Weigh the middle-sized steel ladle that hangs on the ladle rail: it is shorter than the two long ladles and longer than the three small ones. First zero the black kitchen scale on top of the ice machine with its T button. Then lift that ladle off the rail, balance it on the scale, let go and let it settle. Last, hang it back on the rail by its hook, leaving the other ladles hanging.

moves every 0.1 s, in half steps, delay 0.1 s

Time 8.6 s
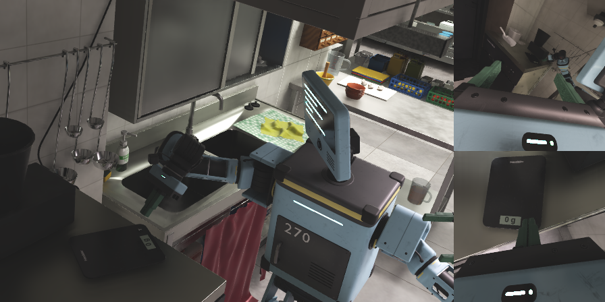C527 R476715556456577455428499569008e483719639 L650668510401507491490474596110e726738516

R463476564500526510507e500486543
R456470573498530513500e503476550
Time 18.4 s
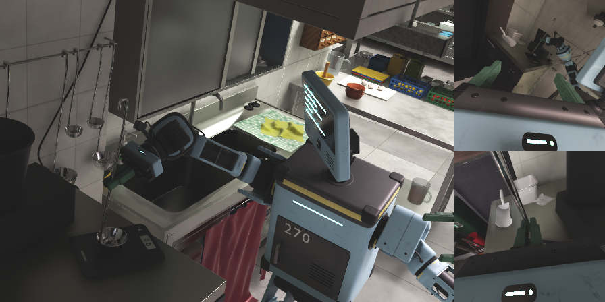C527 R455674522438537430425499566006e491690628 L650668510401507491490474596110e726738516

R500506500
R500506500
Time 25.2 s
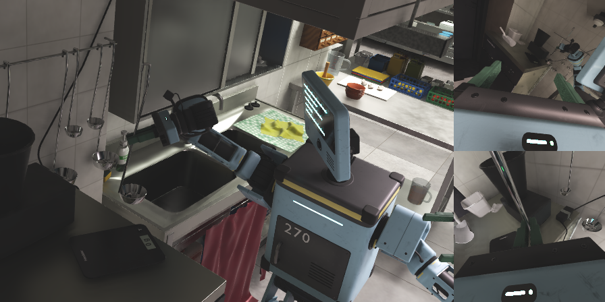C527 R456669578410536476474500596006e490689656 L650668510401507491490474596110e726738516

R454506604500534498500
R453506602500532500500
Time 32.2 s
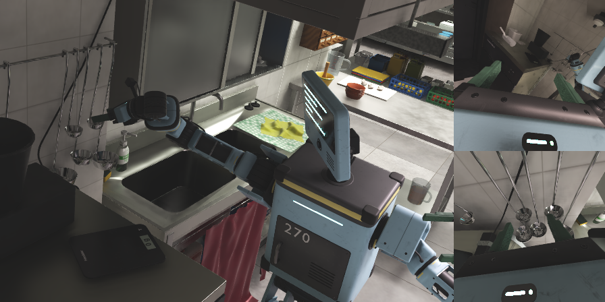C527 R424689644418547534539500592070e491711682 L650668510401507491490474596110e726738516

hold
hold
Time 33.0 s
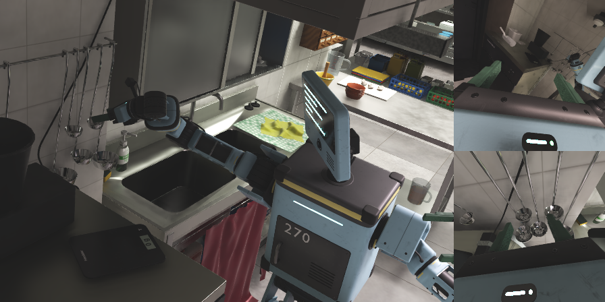C527 R424689644419547534539500592070e491711682 L650668510401507491490474596110e726738516

hold
hold
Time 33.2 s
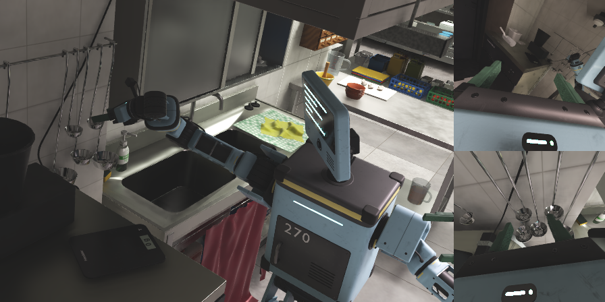C527 R424689644419547534539500592070e491711682 L650668510401507491490474596110e726738516

hold
hold
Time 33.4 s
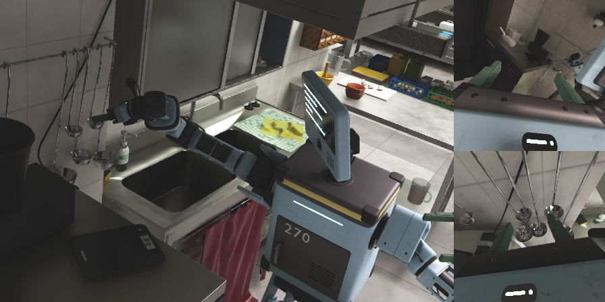C527 R424689644419547534539500592070e491711682 L650668510401507491490474596110e726738516

done
